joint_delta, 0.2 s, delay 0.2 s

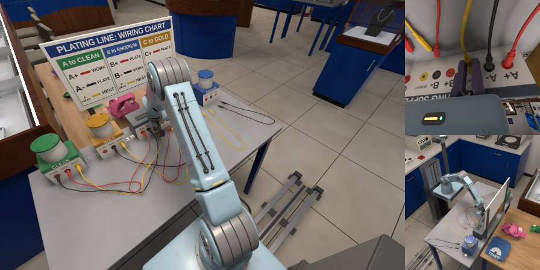R joints 15 50 4 91 -6 28 -21, 666 -123 60, 26 0 -96, 0 100 0, 10. Torso joints 547. Base. Camera 1 132 715, 52 -45 -73, -65 -76 0

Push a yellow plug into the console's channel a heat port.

R496513498470495519497490 B500500500
